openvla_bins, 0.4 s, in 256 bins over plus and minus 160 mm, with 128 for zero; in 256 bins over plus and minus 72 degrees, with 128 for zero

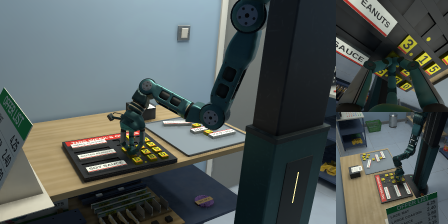R -136 146 1271, -5 95 32, 76 -17 63, 0, tips 0 -7 152, 6 4 152, -6 3 153. Base. Camera 1377, 5 -95 -32

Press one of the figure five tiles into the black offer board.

145 132 98 128 128 128 23 128 130 126 126 127 126 131 127 126 128 128 128
